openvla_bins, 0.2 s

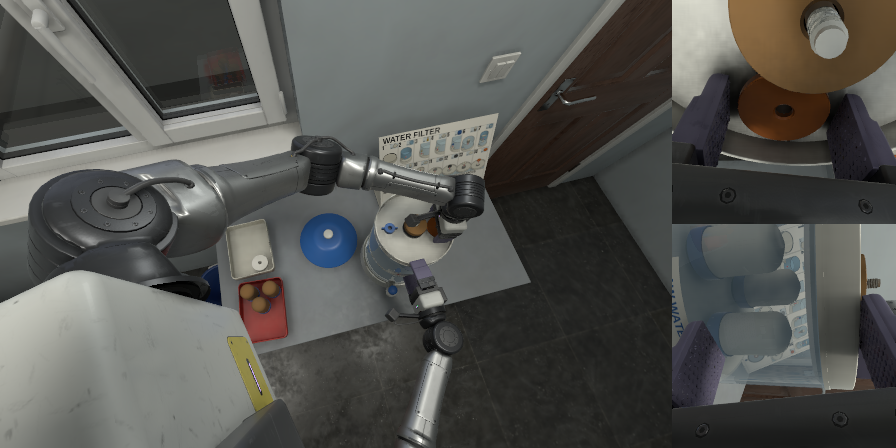R 208 129 768, -24 -83 51, -4 -51 -86, 94. L 275 5 776, 0 36 93, -4 -93 36, 68. Base. Head 60 69. Camera 1819, 0 -36 -93

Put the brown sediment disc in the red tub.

128 128 128 128 128 128 255 128 127 124 128 128 128 185 128 128 128 128 128
